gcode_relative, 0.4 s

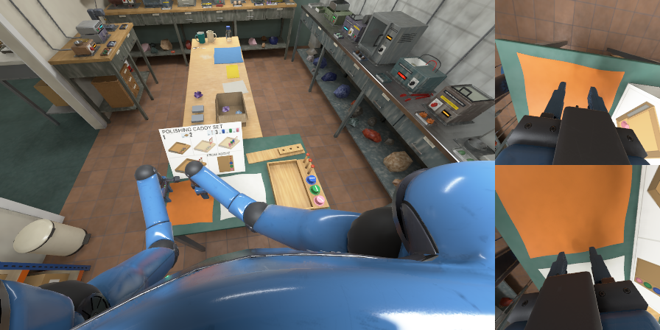R 483 124 71, 0 0 -100, 99 -11 0, 45. L 505 314 71, 0 0 -100, 99 -11 0, 44. Base. Head -12 57. Camera 99 -14 869, 53 -11 -84, -21 -98 0

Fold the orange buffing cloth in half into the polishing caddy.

T1 G91 G1 X-10.4 Y9.0 Z-32.5
T2 G91 G1 X-12.6 Y8.4 Z-32.2
